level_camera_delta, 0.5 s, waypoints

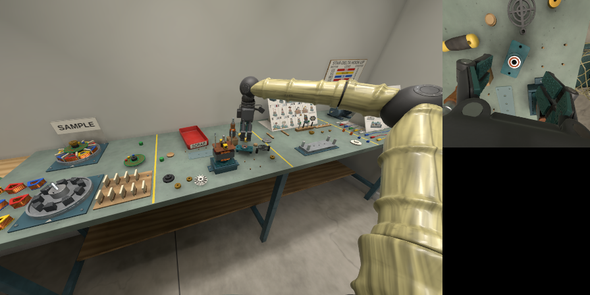R 124 360 680, 0 100 0, -9 0 -100, 88. Base. Head -15 33. Camera 479, 0 54 84, 100 0 0

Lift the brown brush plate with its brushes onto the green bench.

R459398459500479500500 B500500500 E499500
